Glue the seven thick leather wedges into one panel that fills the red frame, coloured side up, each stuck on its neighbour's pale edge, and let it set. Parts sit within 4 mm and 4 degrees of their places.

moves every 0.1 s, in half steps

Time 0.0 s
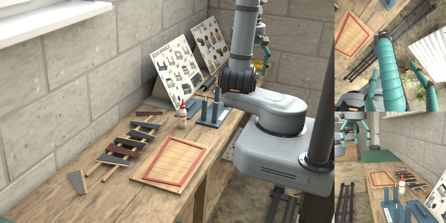C527 R576631597500600500542500591128e560539543

hold
E497510
E489535
E479566
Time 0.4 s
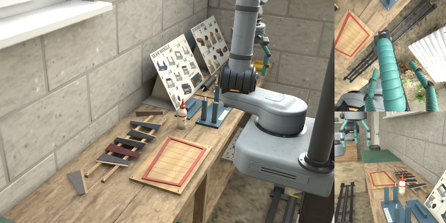C527 R576631597500600500542500591128e560539543

E471589
E470593
E476575
hold
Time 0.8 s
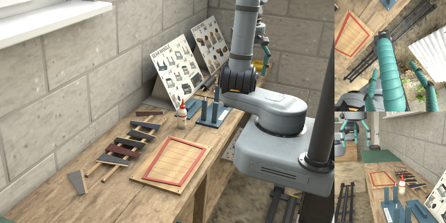C527 R576631597500600500542500591128e560539543

hold
hold
hold
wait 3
B500498500
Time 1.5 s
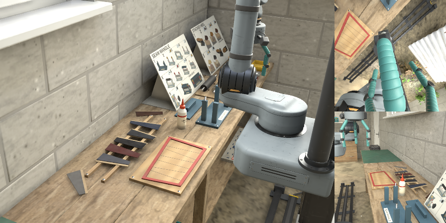C527 R576631597500600500542500591128e560539543

B500489500
B500475500
B500461500
B500450500
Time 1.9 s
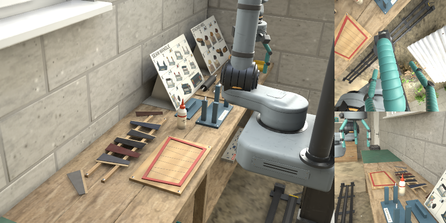C527 R580631605500600501542499591128e564539551

B500443500
B500441500
B500444500
B500450500
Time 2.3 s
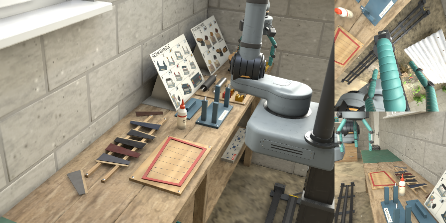C527 R591631629500600500542500591128e574539575

B500460500
B500473500
B500487500
hold
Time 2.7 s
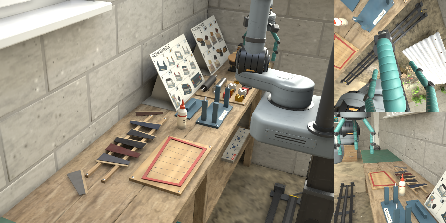C527 R597631642500600500542500591128e580539587

hold
hold
hold
hold
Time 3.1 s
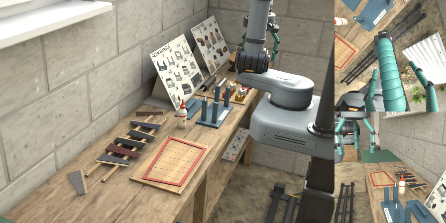C527 R596631640500600501542500591128e579539586

hold
hold
R487504502500502500460
R473510506500502500460
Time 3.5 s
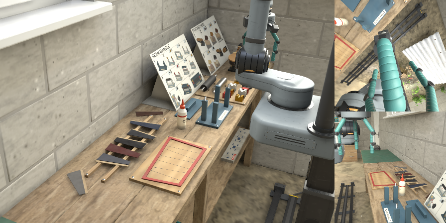C527 R595631641500600500542500591127e579539587

R450520512500504500460
R427528516500506500460
R412532522500508500463
R404534522500510500500
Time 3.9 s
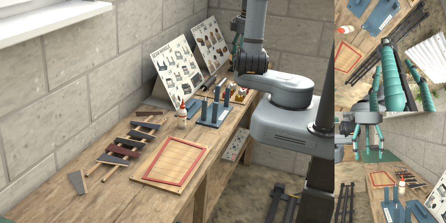C527 R581637644500600500546500589096e576541590

R401534523500510500500
R402534524502510501500
R402536524502510501500
R401536523502510501500
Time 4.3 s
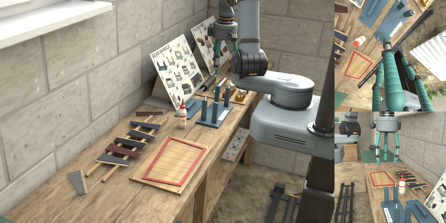C527 R559645649501600499553501585077e567545598

R402536524502508501500
R402536524502508501500
R402536524502510501500
R402536524502510501500
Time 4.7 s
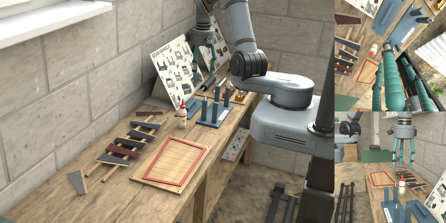C527 R537653654502600498559501580077e556552607

R401534525500510503500
R401534525500510503500
R402536524503508503500
R402536524503508503500
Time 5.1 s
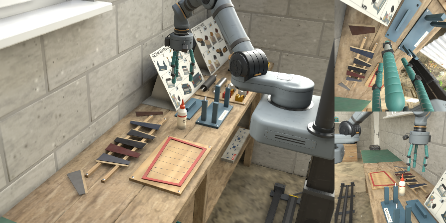C527 R516661659502600497565501576077e543564615

R401536525502510501500
R403536527500510503500
R410534528502510504500
R421530524503508503500
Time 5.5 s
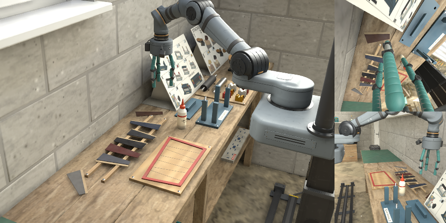C527 R495669664502600497571501571077e530581623

R442520515500506503500
R463512513
R484506510
hold
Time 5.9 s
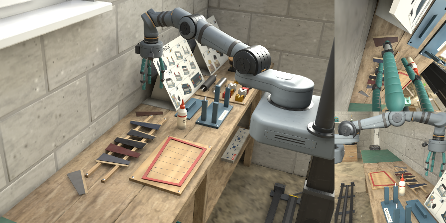C527 R486672666502600497573501569077e526594627

R499498502502500501500
hold
hold
R500508503e500510500
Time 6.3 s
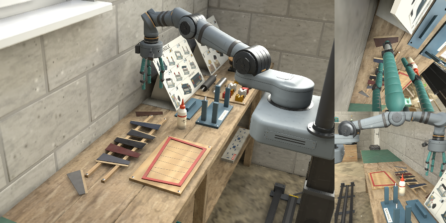C527 R486672666501600498573501569077e526593626

R502522501e500524500
R500536500e500536500
R497546500e500542500
R500550500e498544499
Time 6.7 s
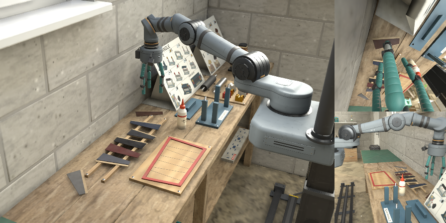C527 R485679666501600498573501569077e526601626

R502548501e500544500
R500542500e500540500
R498538499e498538499
R500538500e500536500
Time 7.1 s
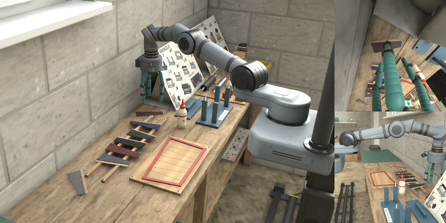C527 R486689666501600497573501569077e526610626

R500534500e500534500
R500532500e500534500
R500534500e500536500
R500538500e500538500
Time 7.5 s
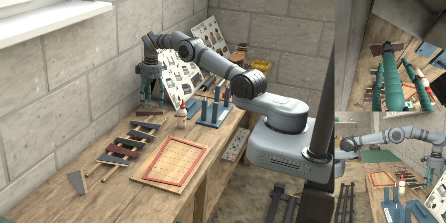C527 R486697666501600498573501569077e526618626

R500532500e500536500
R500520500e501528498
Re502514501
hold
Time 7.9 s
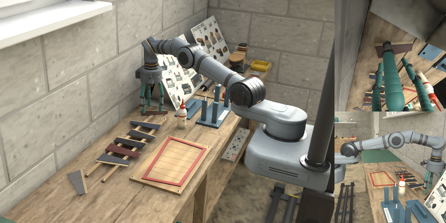C527 R486702666501600497573501569077e526624626

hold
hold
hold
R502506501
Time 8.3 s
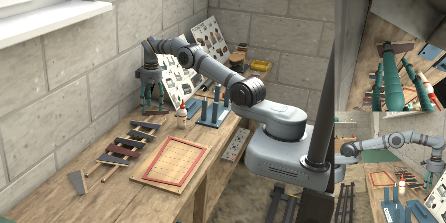C527 R486702666501600497573501569077e526624626

R506512502
R509522505
R510526504502500501500
R510522504
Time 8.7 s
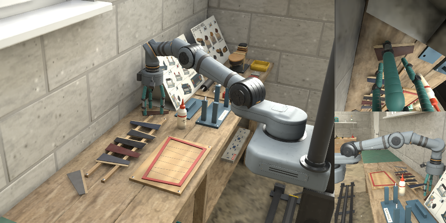C527 R488706667501600498573501569077e527623626

R506512502
R503508503
hold
hold
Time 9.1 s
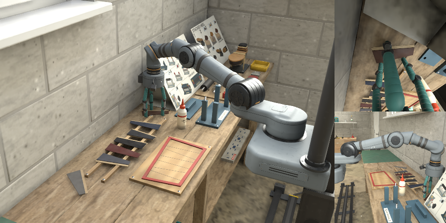C527 R488708668500600498573501569077e527623626

hold
R500500500500500500489
hold
hold
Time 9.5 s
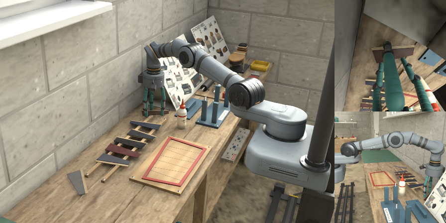C527 R488708668500600498573501569072e527623626

hold
hold
R500502500500500500493
R500502500500500500504
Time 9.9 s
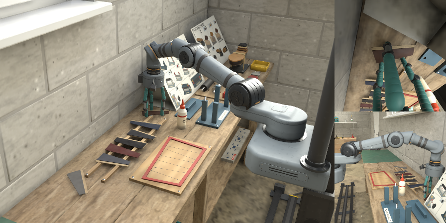C527 R488708668500600499573501569071e527623626

hold
hold
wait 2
R498488499
R500472497
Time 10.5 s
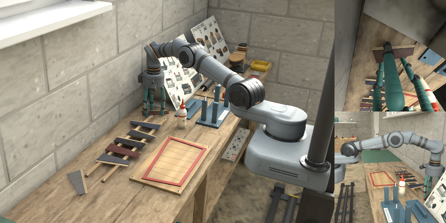C527 R488707668500600498573501569071e527622626

R500462494500504500500
R500464484498510499500
R499480467500520500500
R499498449500534500500
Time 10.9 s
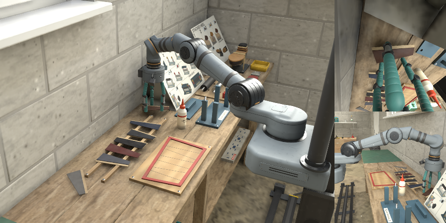C527 R488700664500600498578501562071e527616623

R500504436500544500500
R502506433501546498500
R502506449501536498500
R501504469500522500500e496494470
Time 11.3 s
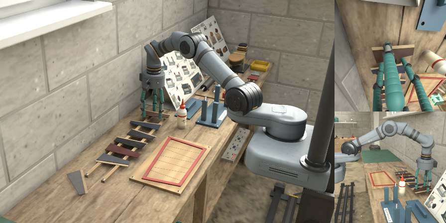C527 R488702651499600499594501535071e526608611

R501502487498510499500
R501500496498504499500
hold
hold
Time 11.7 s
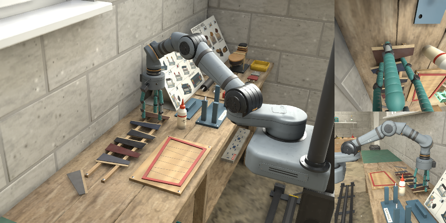C527 R488702649499600498595501530071e526608609

hold
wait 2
R498506499
R496512499
R496514499500502500500
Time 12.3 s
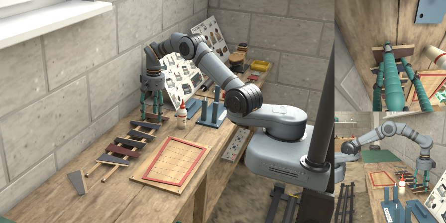C527 R488703649499600498595501530071e526609609

R497512500
hold
R500502500502500501510
R500502500500500500507
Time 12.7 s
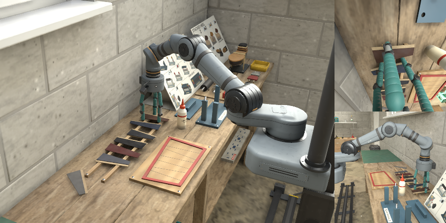C527 R488704649499600499596501529073e525610609

hold
hold
hold
R500492500
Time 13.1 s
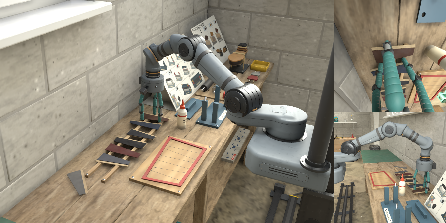C527 R488705649499600498596501529078e525610610

R500482500
R500466500
R500458500
R500464500
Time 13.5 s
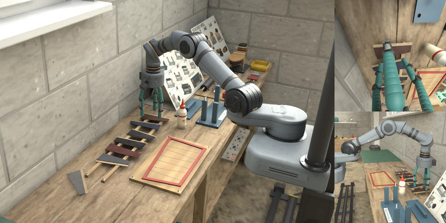C527 R488698649499600499596501529078e526607609

R500476500
R500488500
hold
hold
B500501500
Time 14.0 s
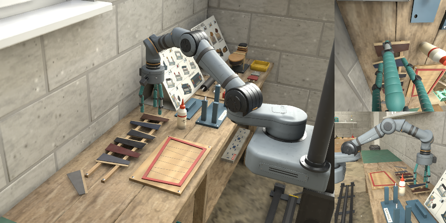C527 R488695649499600499596501529078e527605609

B500509500
B500523500
B500538500
B500549500
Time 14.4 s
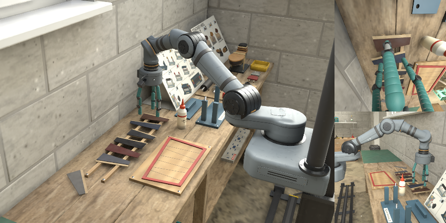C527 R484695641499600498596501529078e523605601

R498500496502500501500 B500555500
R500500500 B500554500
B500547500
B500536500
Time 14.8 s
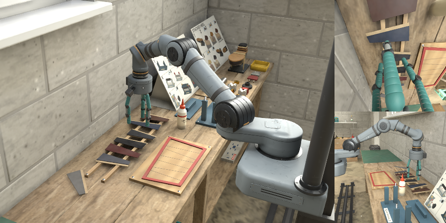C527 R474695619499600499596502529078e514605579

B500521500
hold
hold
R514498502502502504503 B500500500
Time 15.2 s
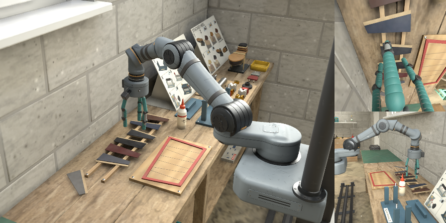C527 R472695615499600499596502529078e512605574

R528492495505502510500
R549482487508502518500
R574476488510506525500
R593472491509508529500
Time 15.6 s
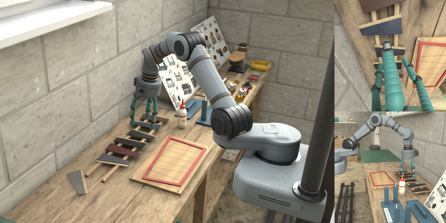C527 R483692613486599505596513527081e523593565

R597472486511508530500
R601472484511508530500
R602472486511508530500
R601472487509506532500
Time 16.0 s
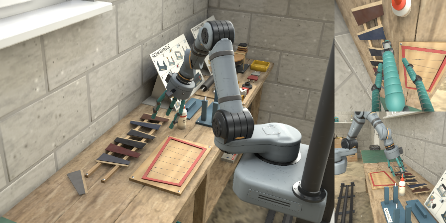C527 R505685610462591516591534523081e544581554

R598474487508506533500
R593474491508506533500e579500479
R585476497508506533500
R564484508510506535500
